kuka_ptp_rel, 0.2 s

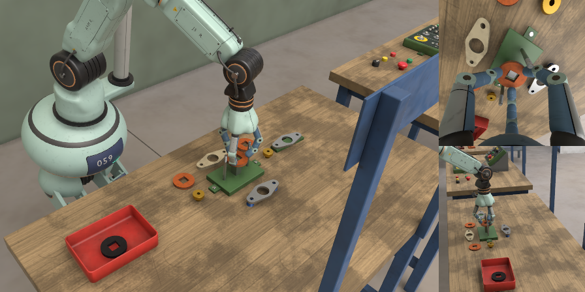R joints -11 19 95 -2 55 20, 481 90 80, 2 0 -100, 99 -14 2, 42, tips 0 -27 146, 26 15 146, -26 14 146. Torso joints 190. Base. Camera 971 -649 791, -47 63 -61, 78 62 5

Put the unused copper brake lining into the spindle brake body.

PTP_REL {A1 0.08, A2 0.30, A3 0.17, A4 0.01, A5 -0.48, A6 -0.06}
GRIP(27.1)
